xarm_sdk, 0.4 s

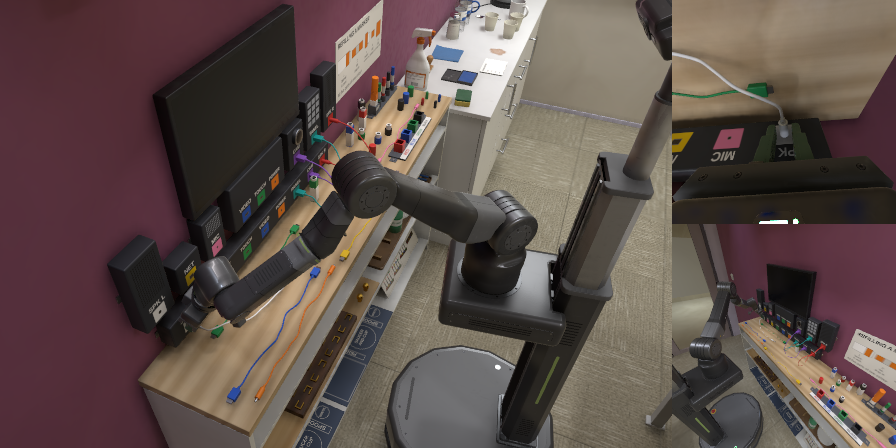R 733 337 66, 44 -8 -90, 18 98 0, 21. Base. Camera 205 1036 1113, 18 -72 -67, -97 -25 0
arm.set_servo_cartesian([733.0, 337.0, 66.3, -179.8, 26.4, 169.9])
arm.set_gripper_position(166)
base.move(0.0, 0.0, 0.0)

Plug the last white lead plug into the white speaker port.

arm.set_servo_cartesian([695.7, 321.7, 104.5, -180.0, 26.7, 164.6])
arm.set_gripper_position(189)
base.move(-0.1, 0.0, 0.0)
